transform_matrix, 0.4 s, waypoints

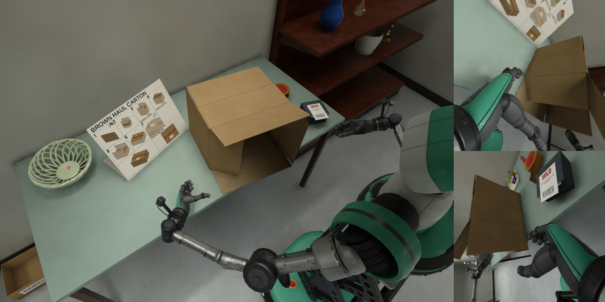R 362 -329 168, 18 98 0, 81 -15 -57, 67, tips 15 6 125, 21 87 126, 4 88 125, -13 88 122, -27 87 110. L 549 356 176, -4 -100 0, -83 3 56, 96, tips 15 36 106, 21 -130 107, 5 -130 108, -13 -131 105, -31 -125 83. Base. Camera 91 620 1104, 45 -39 -80, -65 -76 1
right matrix: 0.563 0.807 0.179 0.362 -0.100 -0.149 0.984 -0.329 0.820 -0.572 -0.003 0.168; gripper: 0.067; thumb: 0.015 0.006 0.125; index: 0.021 0.087 0.126; middle: 0.004 0.088 0.125; ring: -0.013 0.088 0.122; little: -0.027 0.087 0.110
left matrix: 0.564 -0.825 -0.036 0.549 -0.024 0.027 -0.999 0.356 0.826 0.564 -0.005 0.176; gripper: 0.096; thumb: 0.015 0.036 0.106; index: 0.021 -0.130 0.107; middle: 0.005 -0.130 0.108; ring: -0.013 -0.131 0.105; little: -0.031 -0.125 0.083
base: 0.000 0.000 0.000

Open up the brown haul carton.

right matrix: 0.564 0.806 0.179 0.363 -0.099 -0.149 0.984 -0.327 0.820 -0.573 -0.004 0.169; index: 0.021 0.088 0.126; middle: 0.004 0.089 0.125; ring: -0.012 0.089 0.122; little: -0.027 0.090 0.109
left matrix: 0.560 -0.828 -0.033 0.550 -0.022 0.025 -0.999 0.357 0.828 0.560 -0.004 0.176; middle: 0.004 -0.131 0.109; ring: -0.013 -0.130 0.105
base: 0.067 0.045 -0.031
